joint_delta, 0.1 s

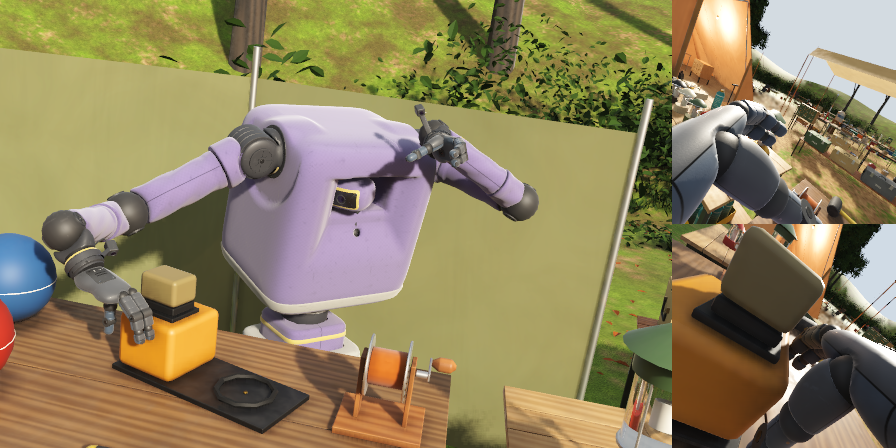R joints -1 62 38 72 99 -73 -52, 432 -650 82, 21 17 -96, 93 27 25, 83, tips 17 -11 104, 26 92 106, 7 92 106. L joints 86 18 -57 135 20 -88 130, 459 -42 383, 34 -89 -30, -94 -30 -19, 83, tips 17 11 104, 26 -92 107, 7 -92 107. Torso joints 250. Camera 1522 -1033 617, -78 57 -27, 56 82 12

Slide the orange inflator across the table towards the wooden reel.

R478484521539496497513500i500500500m500500500
